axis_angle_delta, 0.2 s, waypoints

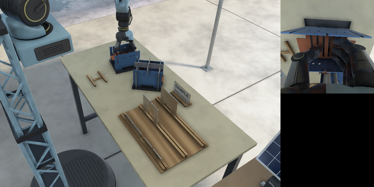R 651 287 952, 0 0 -100, 97 -22 0, 28, tips 0 -26 176, 30 25 178, 0 25 178, -30 25 178. Camera -106 -1020 1940, 41 61 -67, 83 -56 0

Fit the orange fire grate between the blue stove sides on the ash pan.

position: 0.0 0.1 -2.6; rotation: 0.05 -0.93 0.37 0.3; gripper: 1.3; thumb: 0.0 2.6 -1.1; index: 0.0 -1.3 -0.4; middle: 0.0 -1.3 -0.4; ring: 0.0 -1.3 -0.4
